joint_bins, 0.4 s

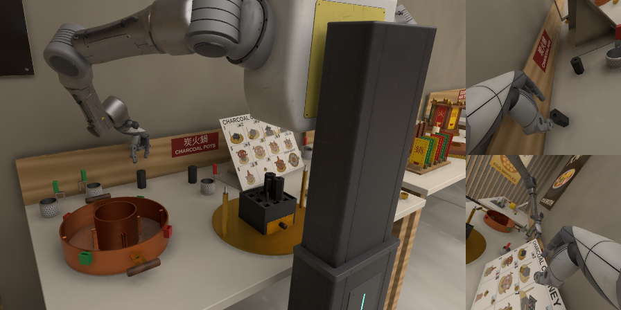R joints 65 90 -103 97 5 48 56, 544 -363 326, 12 41 -90, 25 87 43, 22, tips 14 24 134, 16 77 136, 7 46 80, -11 44 71. L joints 71 47 -114 68 -15 17 98, 697 188 128, 0 0 -100, -54 84 0, 28, tips 14 -20 134, 16 -81 135, 7 -47 81, -11 -44 71. Torso joints 860. Base. Camera -475 583 577, 77 -54 -34, -57 -82 3

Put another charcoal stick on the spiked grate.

128 126 127 125 126 130 127 53 128 128 128 128 128 128 128 128 128 128 128 128 127 127 129 126 128 128 127 69 128 128 128 128 128 128 128 128 128 128 128 128 128 128 128 128
